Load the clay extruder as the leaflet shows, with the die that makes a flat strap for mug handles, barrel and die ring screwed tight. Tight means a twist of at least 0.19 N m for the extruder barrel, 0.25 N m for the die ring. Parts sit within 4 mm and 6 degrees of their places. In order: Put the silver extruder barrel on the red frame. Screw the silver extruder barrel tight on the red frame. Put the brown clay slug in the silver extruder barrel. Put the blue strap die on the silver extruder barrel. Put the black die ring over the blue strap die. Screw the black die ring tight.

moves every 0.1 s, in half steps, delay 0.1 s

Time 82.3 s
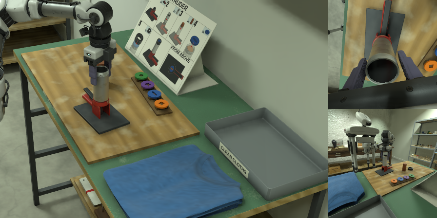C534 R461736637500600501547499588061e377693665

R500500500500388500500e502508504
R500500500499388499500e500502500
R500500500497388500500e500502500
R500500500499390501500e501496499
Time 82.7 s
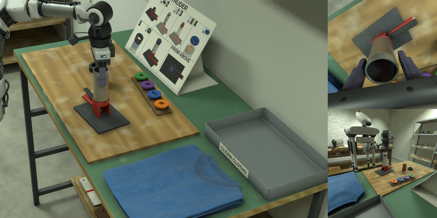C534 R461736637500600500466500594061e377693665

R500500500500390500500e501498499
R500500500500388500500e500500500
R500500500500390500500e499496499
R500500500500406500500e500500500
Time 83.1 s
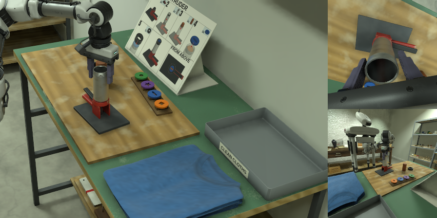C534 R461736637500600500408500539061e377692665

R500500500500428500500e500506503
R500500500500460500500
hold
hold
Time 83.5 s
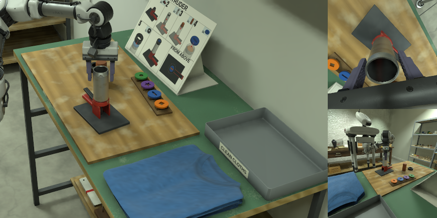C534 R461736637500600500400500496061e377692665

R500500500500500500476
hold
hold
hold
hold
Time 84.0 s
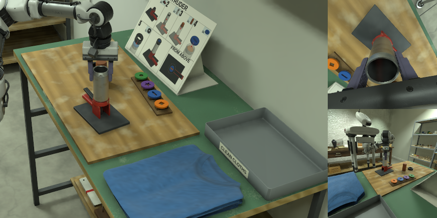C534 R461736637500600500400500496050e377692665

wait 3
R500500500500528500500
R500500500500560500500
R500500500500586500500
R500500500500602500500e514538515
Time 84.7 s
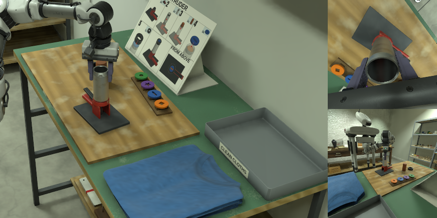C534 R461736637500600500401500517050e379696666

R500500500500608500500e506516505
R500500500500610500500e503508503
R500500500500612500500e501504501
R500500500500612500500e499496499
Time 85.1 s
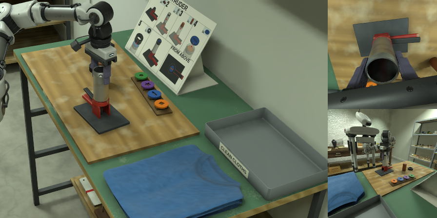C534 R462736637500600500442500581050e381701668

R500500500500612500500e500500500
R499500501500612500500e499498499
R499500501500612500500e500502500
R499500501500612500500e500500500
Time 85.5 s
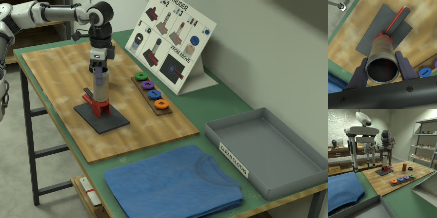C534 R462736636500600500522500598050e381701668

R499500501500612500500e499496499
R499500501500610500500e500500500
R499500501500610500500e499496499
R499500501500612500500e500500500
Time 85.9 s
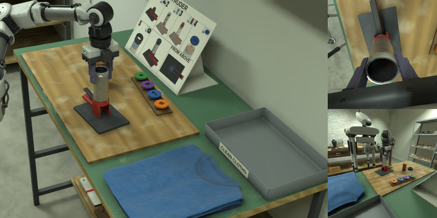C534 R461736636500600500586500550050e381701668

R500500503500612500500e500500500
R500500503500612500500e499496499
R500500503501612499500e500502500
R500500503501612499500e501504501
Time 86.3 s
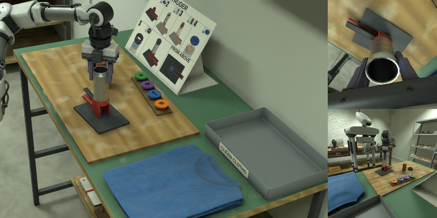C534 R461736636500600500595500470050e381700668

R500500503500612500500e503508503
R501500501500608500500e499496499
R501500501500592500500e500500500
R501500501500572500514
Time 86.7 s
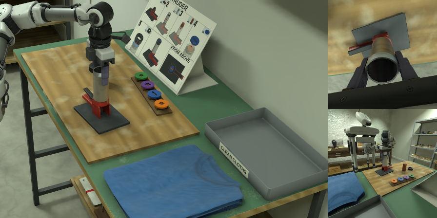C534 R461736636500600500543500410050e381701669

R501500501500542500511e503514505
hold
hold
hold
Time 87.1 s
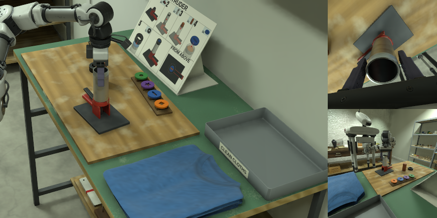C534 R461736637500600500510500400063e381703669

hold
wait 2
R500500500500472500500
R500500500500442500500e488476492
R500498500500416500500e481458486
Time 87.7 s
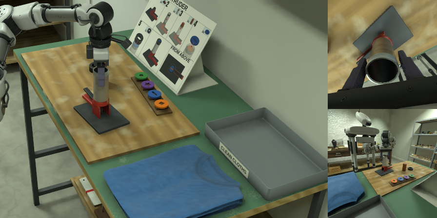C534 R461736637500600500518500402061e381702669

R500498500500398500500
R500500500500390500500
R500500500500388500500e488476489
R500500500500388500500e496492496
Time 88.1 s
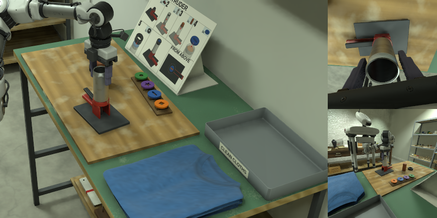C534 R461736637500600500577500437061e378694666

R500500500500388500500e497494497
R500500500500390500500e499500501
R500500500500390500500e502508504
R500500500500388500500e500502500
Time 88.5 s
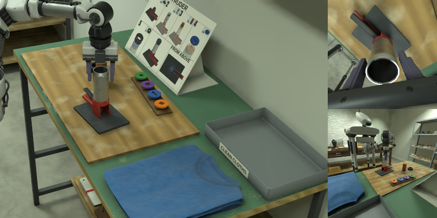C534 R461736637500600500599500515061e377692665

R500500500500388500500e500502500
R500498500500388500500e499496499
R500500500500388500500e500498500
R500500500500388500500e503500500
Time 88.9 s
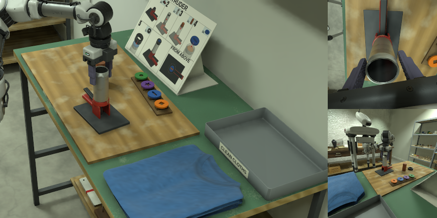C534 R461736637500600500556500583061e377692665

R500500500500390500500e501502501
R500500500500388500500e501504501
R500500500499388501500e501504501
R500500500499388501500e499496499
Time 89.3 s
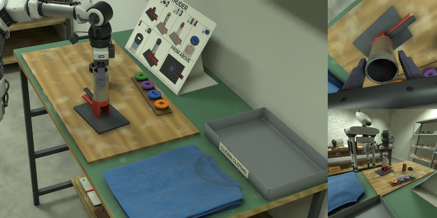C534 R461736637500600501476500597061e377693665

R500500500500388500500e500500500
R500500500500390500500e499498499
R500500500500392500500e500500500
R500500500500406500500
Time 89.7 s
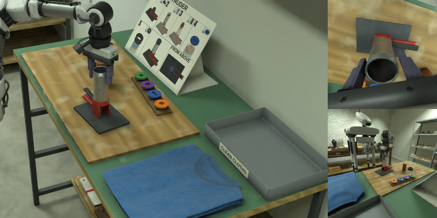C534 R461736637500600500412500548061e377692665

R500500500500428500500e502508504
R500500500500460500500
R501502501499486499500
R500500500
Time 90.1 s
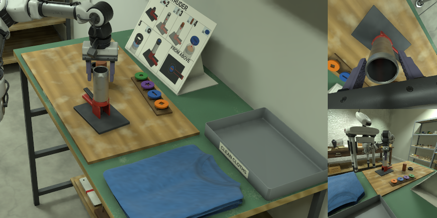C534 R461736637500600500400500497061e378693665

R499500499500500500475
R500500500
hold
hold
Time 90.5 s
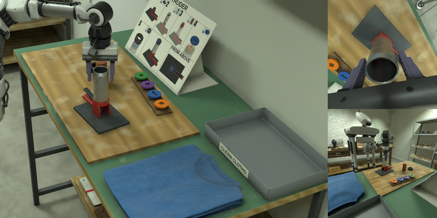C534 R461736637500600500400500495061e377693665

hold
hold
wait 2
R500500500500528500500
R500500500500556500500
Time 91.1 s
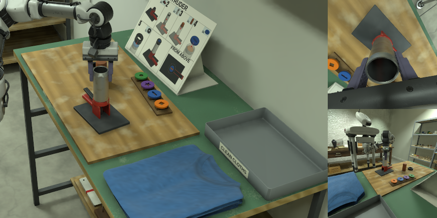C534 R461736637500600500400500496050e377693665

R500500500500580500500
R500500500500596500500e514538515
R500500500500604500500e506514505
R500500500500606500500e499496499
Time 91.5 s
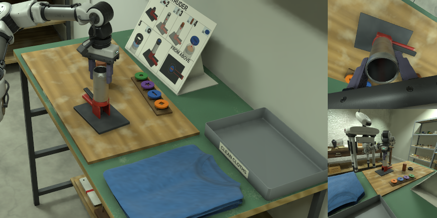C534 R461736637500600500413500549050e380701668

R499500499500608500500e500502500
R499500499500608500500e499504501
R500500500500606500500e500506503
R499500501500606500500e496496499
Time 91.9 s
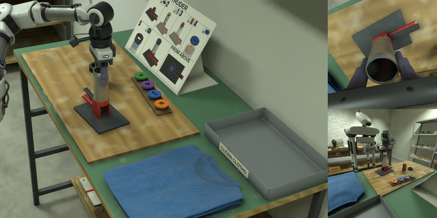C534 R462736637500600500474500597050e381701668

R499500501500606500500e499504501
R499500501500606500500e497500500
R499500501500606500500e499502501
R499500501500606500500e497498500
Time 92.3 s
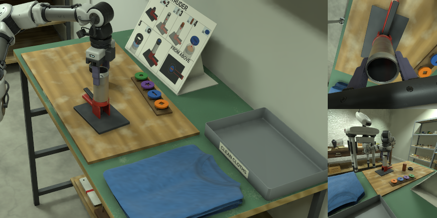C534 R462736636500600500550500586050e381701668

R499500501500606500500e493494499
R499500501500606500500e497500500
R500500503500606500500e499504501
R500500503500608500500e500506503
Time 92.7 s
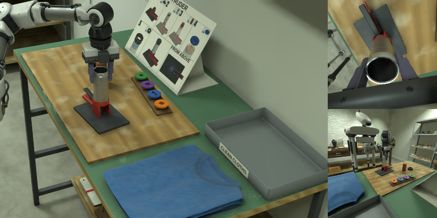C534 R461736636500600500597500525050e381701668

R500500503500606500500e496496499
R500500503500604500500e499504501
R500500503500596500500e497500500
R500500503500584500500e500500500
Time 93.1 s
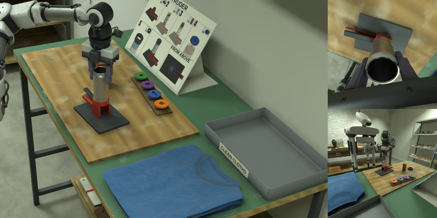C534 R461736636500600500586500449050e381701669

R501500501500570500500
R501500501500560500500e501502501
R501500501500550500500e494484495
R501500501500544500500
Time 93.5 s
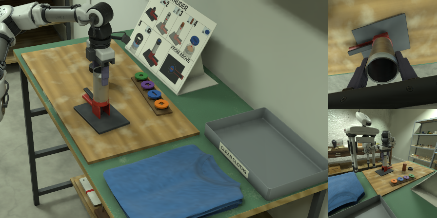C534 R461736636500600500548500412050e381702669

R501500501500540500500e503510503
R500500500500536500500
R500500500500532500500
R499500501500526500500
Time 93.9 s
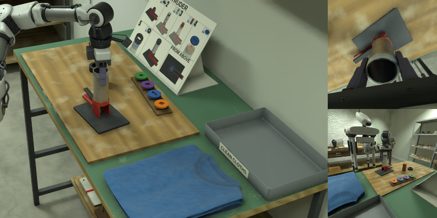C534 R461736637500600500522500402051e381702669

R500500500500516500500
hold
hold
R499500501500502500517
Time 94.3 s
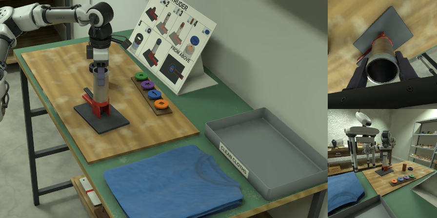C534 R461736637500600500511500401051e382704669

hold
hold
hold
hold
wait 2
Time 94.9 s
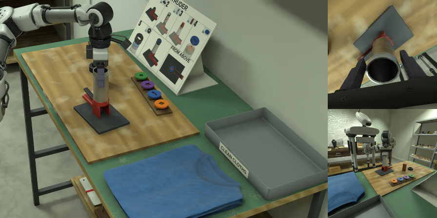C534 R461736637500600500510500401068e382704669

hold
R501486499500498500500
R501470499500494500500e500478494
R500448500500490500500e499464489
R499430504500484500507e500456484
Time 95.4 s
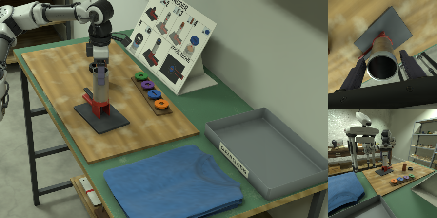C534 R462733637500600500512500401068e382702669

R497422527500482500500e498460485
R496428553500480500500e489468488
R494460580500480500500e480488496
R490496598500478500500e476508503
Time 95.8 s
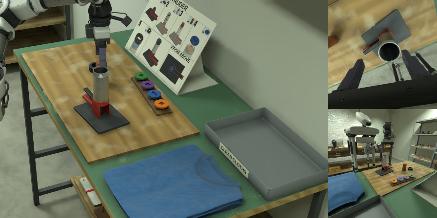C534 R461718642500600500524500403075e381694666

R490526605500478500500e474522509
R491538604501480501500e478526510
R492546600501480501500e481528510
R493552595500480500500e483524507
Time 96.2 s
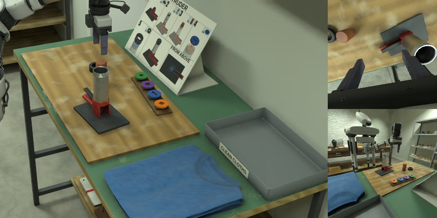C534 R459721664500600500539500408075e376697667

R492558594501480499500e479506500
R491558591503480500500e484504500
R494556580503480500500e493514505
R496554565500482500500e496524507
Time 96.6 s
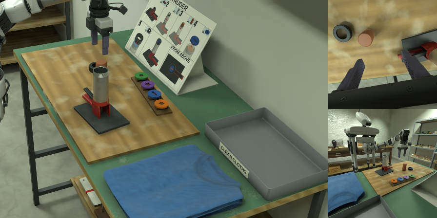C534 R457732684500600500553500415075e372700668

R497544543501488499500
R499530523503492500500
R501514508
hold
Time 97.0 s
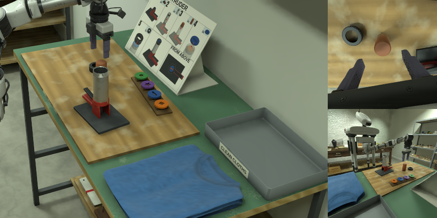C534 R456741694500600500561500421075e372705669

hold
hold
R500506500500500500487
R501514499
R504526498
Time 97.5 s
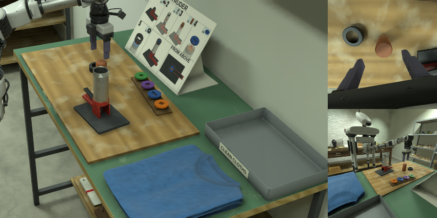C534 R456742694500600501562500421075e372705669

R505534497
R504538498e497514503
R503534500
R500524500
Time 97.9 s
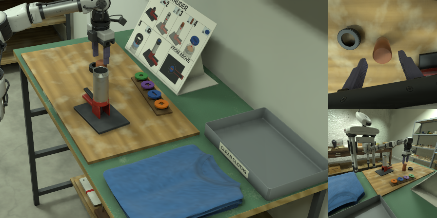C534 R457749694500600500561500421062e372709670

R500516500
R500508500
hold
hold
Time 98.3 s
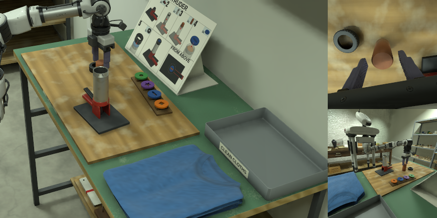C534 R457753694500600500561500421062e371711670

R500500500500500500471
hold
hold
hold
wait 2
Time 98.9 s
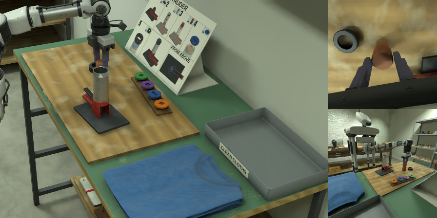C534 R457753694500600500561500421041e371711671

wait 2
R500486500500500500490
R500468497
R502444486499496499500e504468493
R502426470500492500500e504458490
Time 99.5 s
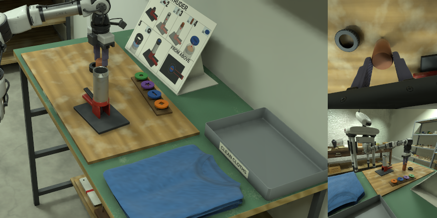C534 R457750694500600500562500421040e372709670

R503414452500484500500e503452487
R504414435500478500500e502448483
R504414426500474500500e504446480
R505414422500474500500e506444478
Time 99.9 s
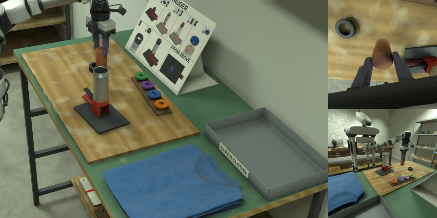C534 R458733684500600500570500428040e372699667

R505416419499474501500e508444475
R505418419499472501500e510444474
R506422417500472500500
R506424415499474499500e520466483
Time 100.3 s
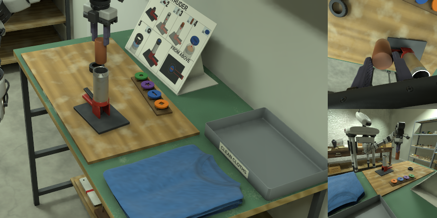C534 R459716667500600500583500444040e374687662

R506430409499474499500e526474486
R507440407500472500500e533482489
R506468412499474501500
R504496423499478501500
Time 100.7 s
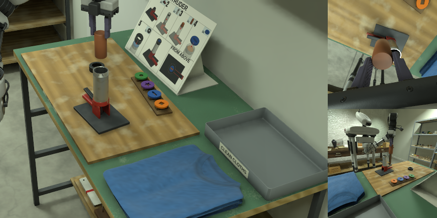C534 R460701648500600501592500462040e380681659

R504518453500482500500
R502526480500488500500
R500518497
hold
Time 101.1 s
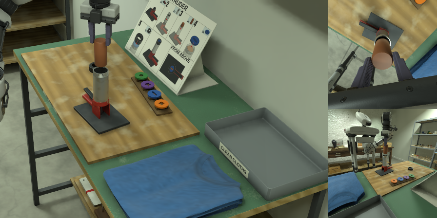C534 R461703636500600501597500474040e381679658

hold
hold
R500504500e496498499
R500508500e494500500
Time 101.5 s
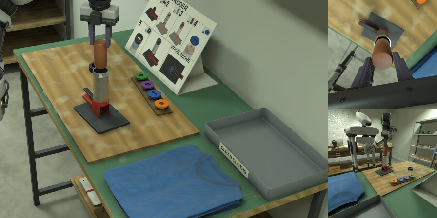C534 R461704636500600500597500475040e381680658

R500516497e495504503
R501524499e495510506
R500532500e493514507
R500538500e494516510
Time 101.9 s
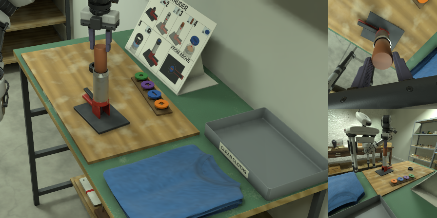C534 R461708636500600500597500475040e380680659

R500542500e492518512
R500546500e492520512
R500544500e494520510
R500540500e495516509
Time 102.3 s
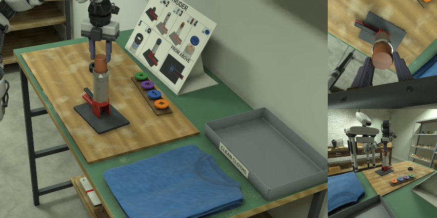C534 R461718636500600500597500475040e379684661

R500532500e495514509
R500526500e495510506
R500518500
R500510500
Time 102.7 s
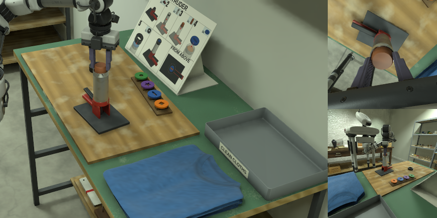C534 R461725636500600500597500475040e378687663

hold
hold
hold
R500500500499500499519
hold
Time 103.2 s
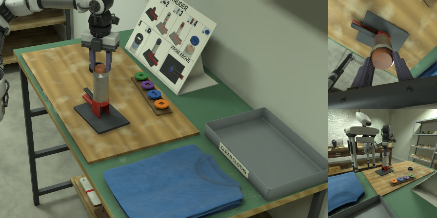C534 R461726636500600500597500475040e378688663

R500500500500500500500
hold
hold
hold
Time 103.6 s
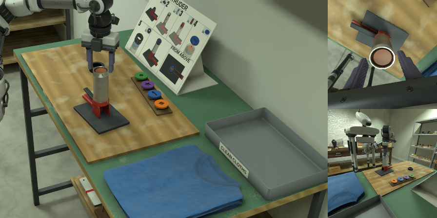C534 R461726636500600500597500475059e378688663

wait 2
R500488500500498500500
R501476501500494500500
R516470512500488500500
R537474525500482500516e540506503
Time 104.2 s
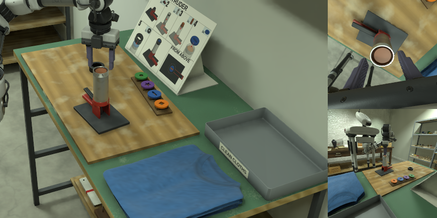C534 R462723637500600500598500478059e378687663

R559492539500478500500
R577514549500476500500
R581530553500476500500
R580538552500476500500e562512496
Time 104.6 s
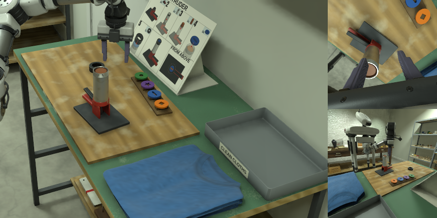C534 R475722646500600499600500494066e389689663

R578546550503476500500e559512494
R577550549503476500500e561520495
R574558546501476499500e559526496
R569564545501476499500e555530495
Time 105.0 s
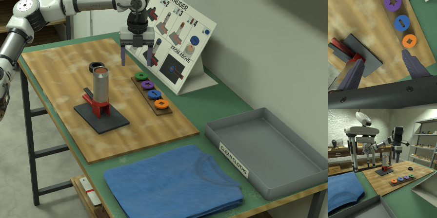C534 R492732657499600499599501512075e403693662

R562570542501476499500e551536497
R555576535501476499500e545540497
R540576527501478499500e530536500
R525570517501480499500
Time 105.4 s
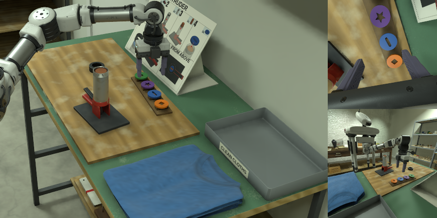C534 R504747665499600499596501530075e414700662

R513552509501486499500
R506532502501492499500
R503516500
hold
